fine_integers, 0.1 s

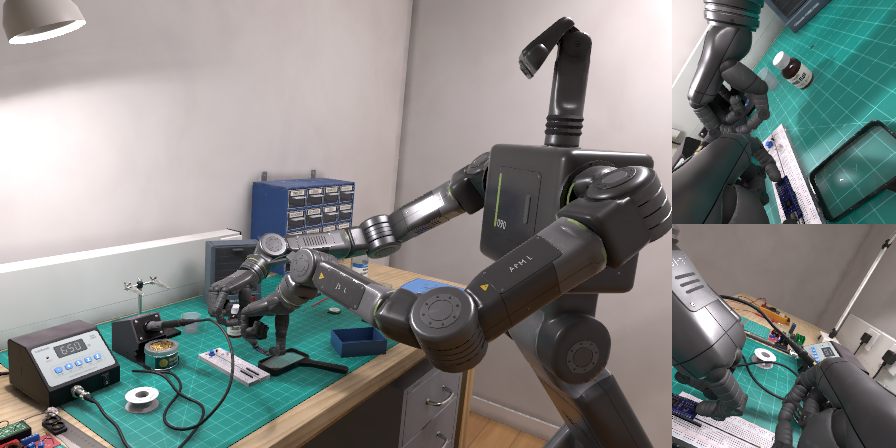R 614 -147 69, 12 42 -90, 74 57 36, 0, tips 18 39 106, 20 51 108, 7 44 69, -10 41 61, -21 40 55. L 540 -75 49, 15 14 -98, -68 74 0, 24, tips 16 -20 107, 16 -73 108, 6 -43 67, -10 -41 60, -21 -41 54. Camera 574 897 502, -17 -97 -18, -99 16 7
61372,-14725,6902,-12574,-27223,-6758,0,1754,3930,10599,1985,5096,10763,662,4369,6853,-995,4078,6104,-2124,4011,5506,54018,-7463,4942,-10678,27472,1093,2373,1607,-1966,10695,1643,-7330,10776,631,-4347,6715,-958,-4131,5976,-2102,-4075,5446

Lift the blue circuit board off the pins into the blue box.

61354,-14750,6892,-12579,-27226,-6743,0,1825,4123,10507,2017,4998,10695,657,4363,6932,-1006,4093,6164,-2127,3997,5560,49771,-9914,6717,-12112,27191,968,2069,1617,-2170,10646,1655,-7093,10724,630,-4346,6724,-966,-4127,5962,-2062,-4078,5467
